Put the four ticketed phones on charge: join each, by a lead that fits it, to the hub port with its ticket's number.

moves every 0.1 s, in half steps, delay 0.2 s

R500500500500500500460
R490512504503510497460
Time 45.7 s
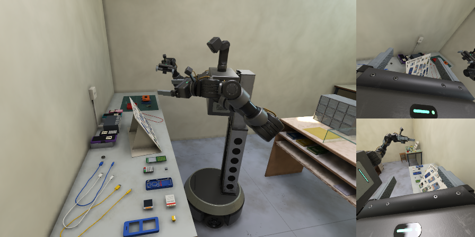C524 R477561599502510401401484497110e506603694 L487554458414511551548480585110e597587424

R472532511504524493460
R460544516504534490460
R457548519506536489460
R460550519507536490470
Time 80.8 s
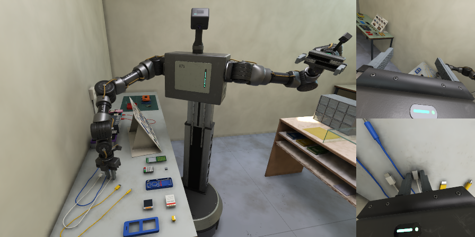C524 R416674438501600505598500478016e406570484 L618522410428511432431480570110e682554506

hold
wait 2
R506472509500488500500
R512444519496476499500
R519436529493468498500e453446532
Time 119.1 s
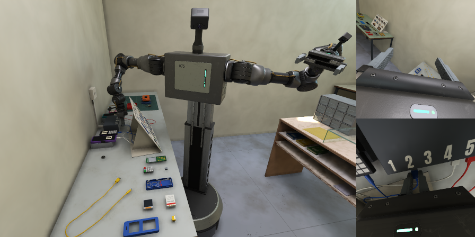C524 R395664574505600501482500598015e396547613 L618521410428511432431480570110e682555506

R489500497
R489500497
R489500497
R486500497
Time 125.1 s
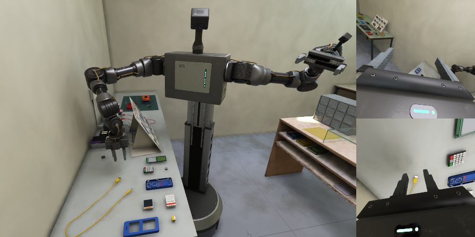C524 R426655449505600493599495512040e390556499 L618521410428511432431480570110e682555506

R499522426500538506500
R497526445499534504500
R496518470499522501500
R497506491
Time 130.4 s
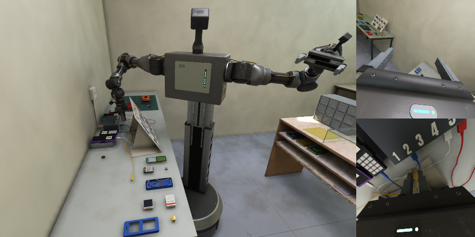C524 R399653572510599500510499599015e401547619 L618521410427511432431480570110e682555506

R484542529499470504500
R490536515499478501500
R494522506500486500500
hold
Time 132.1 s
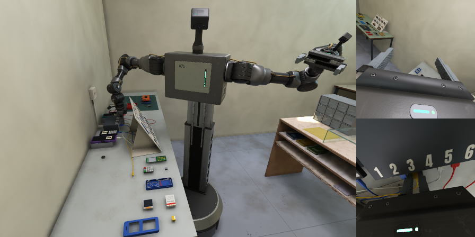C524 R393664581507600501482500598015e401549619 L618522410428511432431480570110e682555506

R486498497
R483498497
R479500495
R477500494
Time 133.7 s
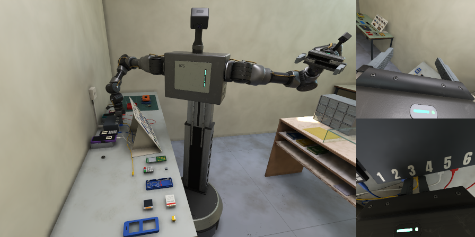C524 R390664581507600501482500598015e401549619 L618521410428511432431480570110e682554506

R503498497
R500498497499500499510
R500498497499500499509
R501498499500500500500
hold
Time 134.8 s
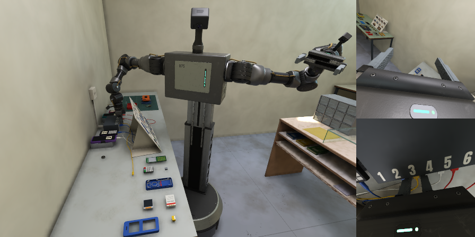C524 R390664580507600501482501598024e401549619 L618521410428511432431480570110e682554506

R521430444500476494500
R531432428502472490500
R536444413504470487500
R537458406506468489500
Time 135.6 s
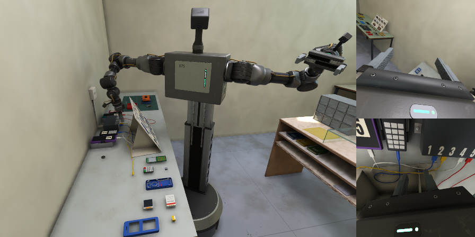C524 R400645555515599509451500587040e387546601 L618521410428511432431480570110e682555506

R540502397501472496500
R539508399500472497500e469508352
R537512397500472500500e482510348
R537514397499472501500e494512356
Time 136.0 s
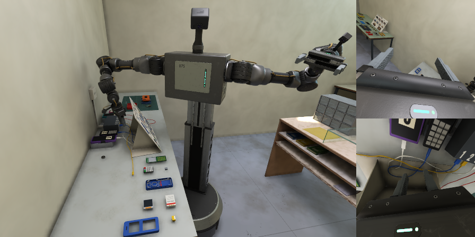C524 R409644534516598514434500575040e375549573 L618522410428511432431480570110e682555506

R540518400496470501500
R539520399494470503500
R537522400494470503500
R537522397493468504500
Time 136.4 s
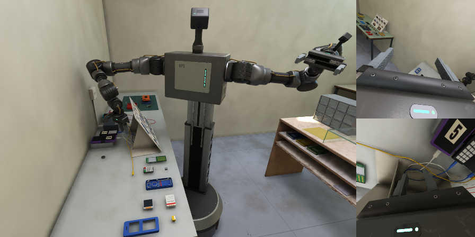C524 R417647512512598517419500559040e374552541 L618522410428511432431480570110e682554506

R537524397490468504500
R537524400487468504500
R539522402487466504500e544508410
R537518406487464504500
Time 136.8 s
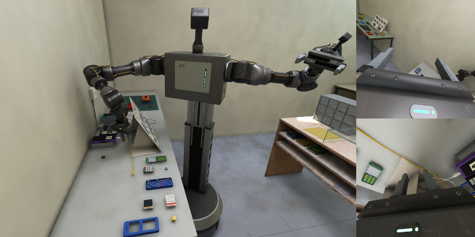C524 R426653487505599513407500536040e383557511 L618522410428511432431480570110e682554506

R536516407486464503500
R533514413484466501500
R530512421483466500500
R527512430484464501500
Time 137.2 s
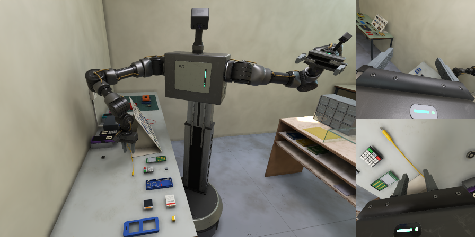C524 R434656470501600506401500513040e391558498 L618522410428511432431480570110e682555506

R525518440486464500500
R522522451487468498500
R512514472492480500500
R502504490
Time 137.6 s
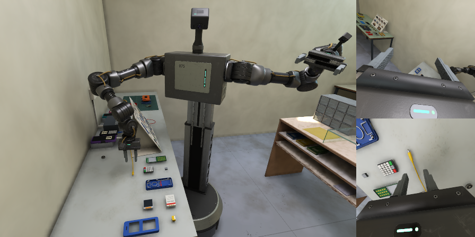C524 R440659454501600495401500487040e397561490 L618521410428511432431480570110e682555506

R500500500499500499500
hold
R500502500500500500482
R502518493500500500500
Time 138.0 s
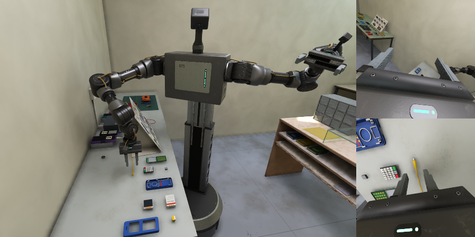C524 R441661450502600492402500478040e399562489 L618522410428511432431480570110e682555506

R502536487
R503544486
R502540487499502499500
R502534493
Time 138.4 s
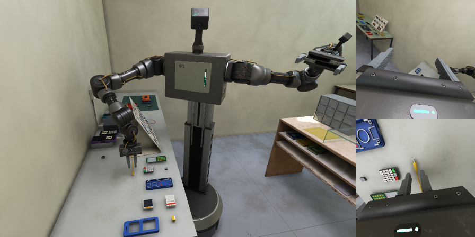C524 R442665449502600492402500478022e400565489 L618522410428511432431480570110e682555506

R500526497
R500518500
R500508500500500500500
R500504500
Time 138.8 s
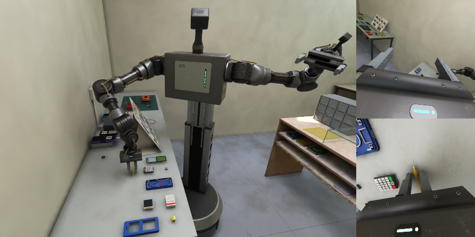C524 R442673447502600491402501479022e403570488 L618522410428511432431480570110e682555506

hold
R500500500500500500478
hold
hold
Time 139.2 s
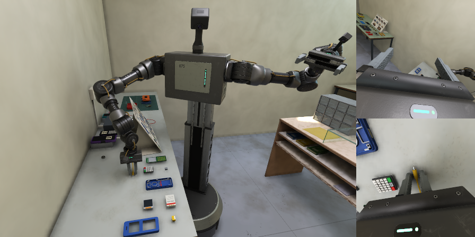C524 R442674447502600491402500479021e403571488 L618522410428511432431480570110e682555506

hold
hold
hold
R490472515500504497500
R478444532502510493500
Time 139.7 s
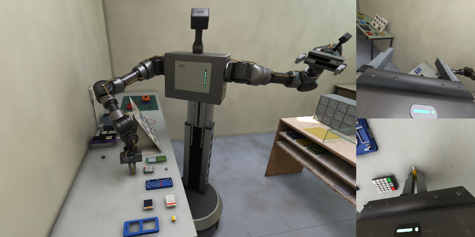C524 R442674447502600491402501479008e403571488 L618522410428511432431480570110e682555506

R465432553500512489500e437452558
R456436573502512487500
R453442581502512487500
R453446587502512487500
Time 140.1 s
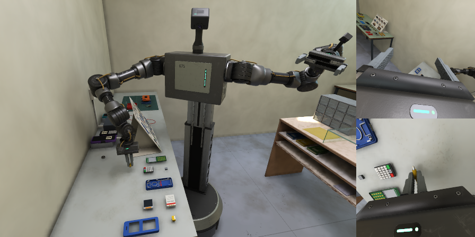C524 R435661457508599491401507486008e391562500 L618522410427511432431480570110e682555506

R453454590503512489500
R453458590502512490500
R454462594503512492500
R456466595502512493500
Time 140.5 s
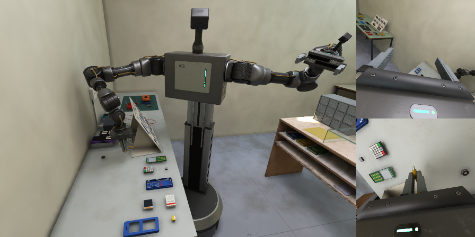C524 R425651476516598491401515496008e378555524 L618522410427511432431480570110e682555506

R456468598502514493500
R457472600501514496500
R459476601503516497500
R460478600501516499500
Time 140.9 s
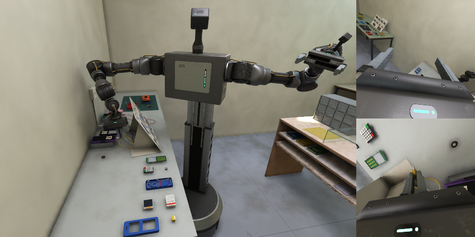C524 R417644494519598490402520504008e373552544 L618521410427511432431480570110e682555506

R461482601501516499500
R461484604501518499500
R464488607501520499500
R466490605501520501500e556490627
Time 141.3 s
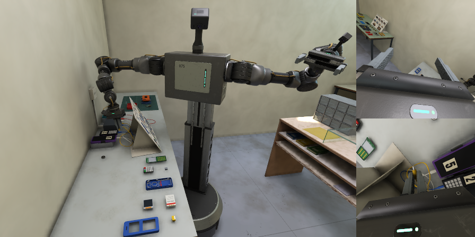C524 R408640516519597489404521516008e375548573 L618522410427511432431480570110e682555506

R468494606503518503500e562496616
R470496607503520503500e566496609
R470498607503522503500e573492602
R471502608504522504500e576492591
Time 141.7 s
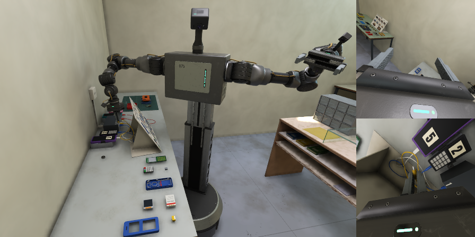C524 R401638539517598487407520530008e386546601 L618521410427511432431480570110e682555506

R474504608503522506500
R474506608503524506500
R477508608504526504500
R478512610504526504500e575494555
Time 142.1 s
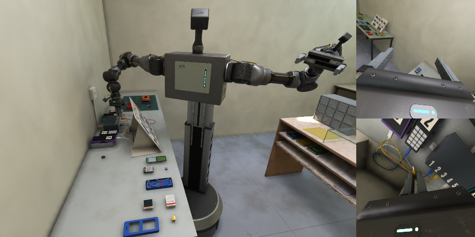C524 R395639562511598486413517546008e403544621 L618521410427511432431480570110e682555506

R478514610506526506500e571496548
R480516609506528506500e566500539
R481518610506528506500
R482520609504528507500
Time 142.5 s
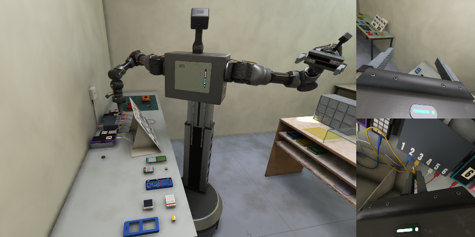C524 R389642589505599488425512565008e423542635 L618522410428511432431480570110e682555506

R485524611506530506500
R487526610506530506500
R488528609506532506500e527498510
R490532607506534506500
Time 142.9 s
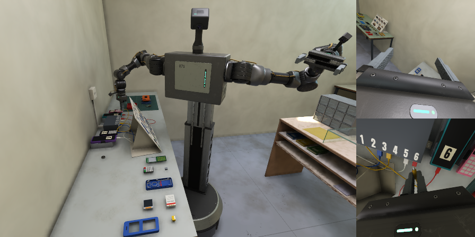C524 R386646609499599490438507578008e431542639 L618522410427511432431480570110e682555506

R490536607506534503500
R490540602506534503500
R491542592504532504500
R493544576503530503500
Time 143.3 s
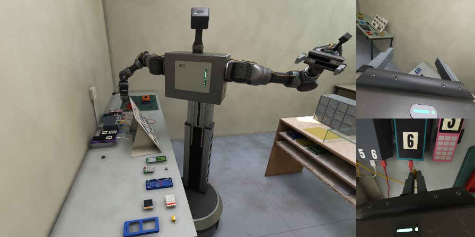C524 R384653633494600494459503591008e436544641 L618522410427511432431480570110e682554506

R492540552501526501500
R492534530501520501500
R496520513
hold
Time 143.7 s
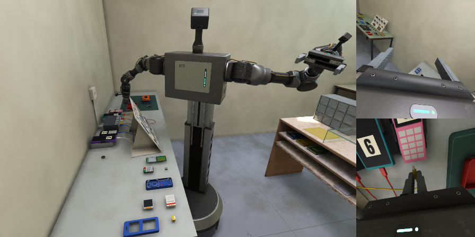C524 R382663648491600497481501598008e435554640 L618521410427511432431480570110e682554506

hold
hold
hold
hold
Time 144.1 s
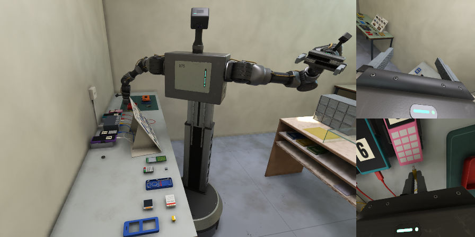C524 R382664648491600497481501598008e435555640 L618522410428511432431480570110e682554506

hold
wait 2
R497500497
R494500494
R493500496501500499500
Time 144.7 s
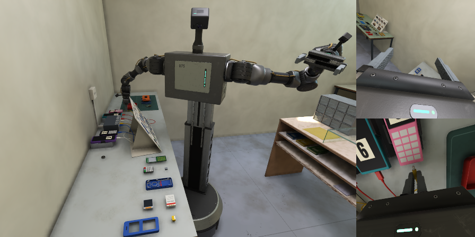C524 R382664648491600497481501598008e435555640 L618522410428511432431480570110e682554506

R492500497
R490500498
R490500498
R489498497
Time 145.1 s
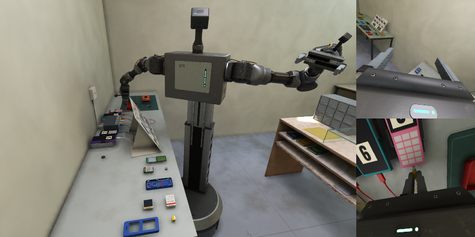C524 R380664647492600498481500598008e433555640 L618521410428511432431480570110e682554506

R486498497
R482498495
R477500494
R473500495
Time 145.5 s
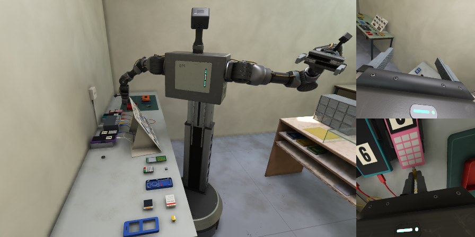C524 R380664647493600498482501598008e431555639 L619522410427510432431480570110e682554506

R472498494
R472498494
R472498494
hold
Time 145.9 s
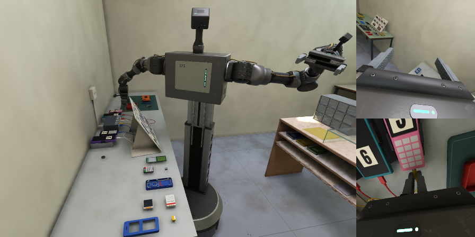C524 R378664647494600498482501598008e430556638 L619522410427510432432480570110e682554506

R475498494
hold
R496502499500500500500
hold
hold
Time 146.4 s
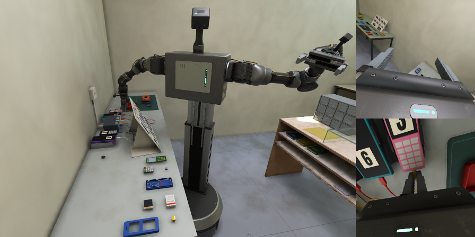C524 R378664647495600498482501598008e428556637 L619522410427510432431480570110e682554506

hold
R496502499 L499500499
hold
hold
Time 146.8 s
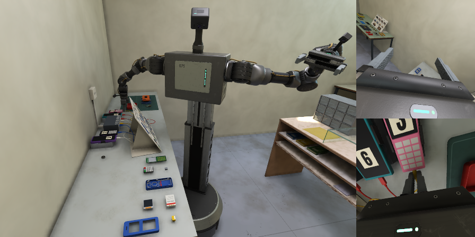C524 R378664647495600499482500598008e429555637 L619522410428511432431480570110e682554506

R497502500
R500502500
R503502500
R504502501
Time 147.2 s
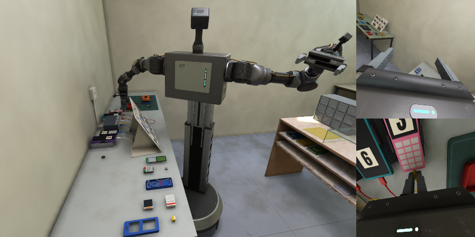C524 R378664647495600498482501598008e429555638 L618522410428511432431480570110e682554506

hold
hold
R503502500
R501502501500500497510
R501502501500500497509
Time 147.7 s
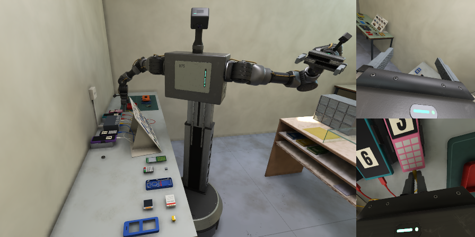C524 R378664647494600498482501598008e430555638 L618522410428511432431480570110e682554506

R500502500 L501500501
L500498503
hold
L500500500
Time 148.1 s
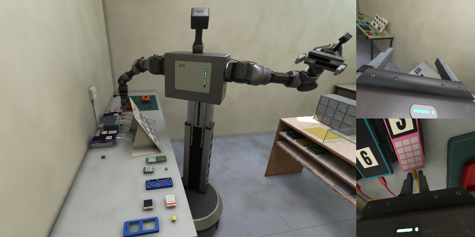C524 R378664647495600498482501598017e429556638 L618522410427511432431480570110e682554506

R501500499
hold
hold
R500482500
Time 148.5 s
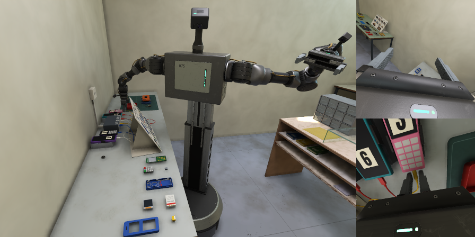C524 R378664647495600498482501598017e429555638 L618521410427511432431480570110e682554506

R500462500500500500528
R501448501
R503440500
R503434500
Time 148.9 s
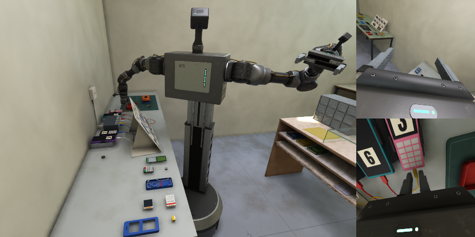C524 R378661647495600498482501598017e429552638 L618521410428511432431480570110e682554506

R500432500e517454509
R500432500
R501436501
R501460501
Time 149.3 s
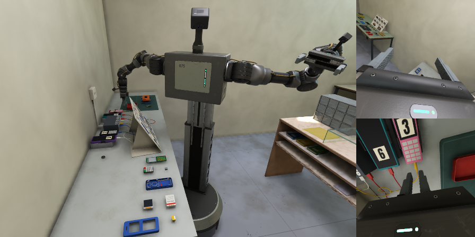C524 R378647647495600499482500598017e432542640 L618522410428511432431480570110e682554506

hold
hold
hold
hold
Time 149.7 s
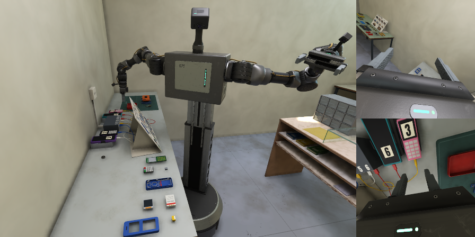C524 R379638647495600498482501598045e434535640 L619522410428511432431480570110e682554506

hold
hold
hold
hold
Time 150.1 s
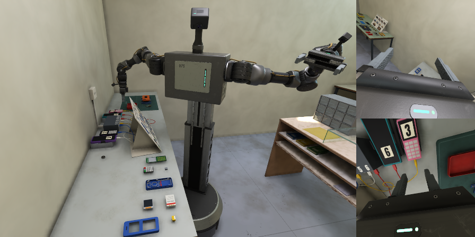C524 R379638647495600498482501598045e434536640 L618521410428511432431480570110e682554506

hold
hold
hold
hold
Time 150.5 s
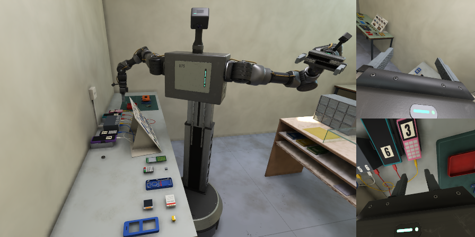C524 R379638647495600498482501598045e434536640 L618521410428511432431480570110e682554506

hold
hold
hold
hold
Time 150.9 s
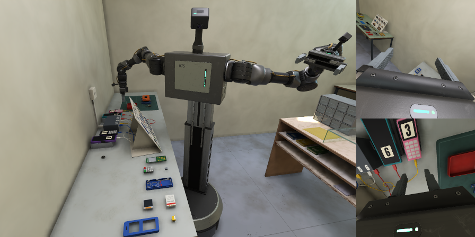C524 R379638647495600498482501598045e434536640 L618521410428511432431480570110e682554506

done
